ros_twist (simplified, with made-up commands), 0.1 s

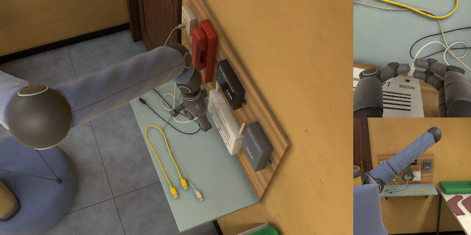R 497 -771 82, 17 -4 -98, 32 95 2, 7, tips 0 -16 159, 15 14 159, -15 13 161. Base. Camera -102 -1177 1238, 41 34 -85, 64 -77 0

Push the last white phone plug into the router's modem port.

twist: {linear: {x: 0.055, y: -0.020, z: -0.010}, angular: {x: 0.00, y: 0.00, z: 0.00}}
gripper: {position: 0.000}
thumb: {thumb_x: 0.000, thumb_y: 0.000, thumb_z: 0.000}
index: {index_x: 0.000, index_y: 0.000, index_z: 0.000}
middle: {middle_x: 0.000, middle_y: 0.000, middle_z: 0.000}
cmd_vel: {linear: {x: 0.000, y: 0.000}, angular: {z: 0.00}}
